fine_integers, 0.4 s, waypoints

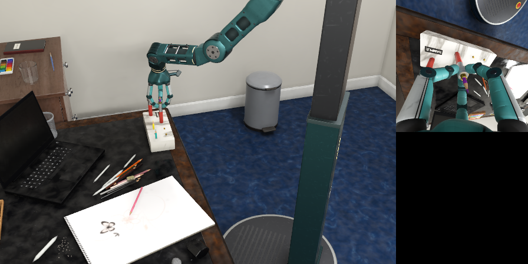R 561 -46 138, -8 19 -98, -39 90 21, 15, tips 0 -15 150, 14 8 151, -14 8 151. Base. Camera -240 1485 1145, 32 -77 -56, -93 -37 -1
56081,-4562,13771,6276,-30214,-3195,1503,0,-1543,15031,1392,803,15060,-1381,797,15080,0,0,0

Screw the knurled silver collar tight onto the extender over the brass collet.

55994,-4508,13783,-3533,-31292,-3392,4,0,439,13865,-1198,-691,13180,1256,-766,13064,0,0,4
